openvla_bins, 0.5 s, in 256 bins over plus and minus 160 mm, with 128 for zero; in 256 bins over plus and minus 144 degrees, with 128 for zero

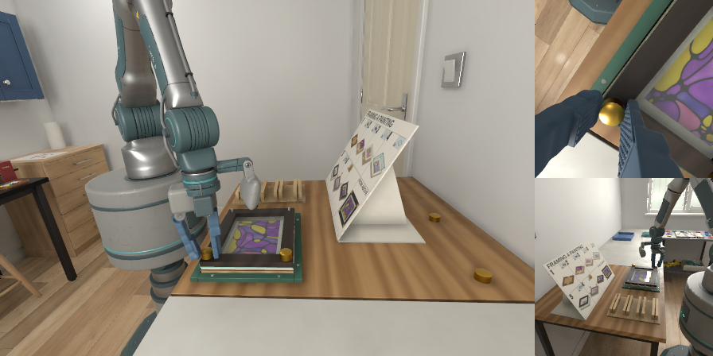R -113 149 526, 8 94 32, 97 -15 20, 24. Base. Camera 352, -8 -94 -32

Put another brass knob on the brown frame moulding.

124 131 119 133 180 145 1 128 128 128
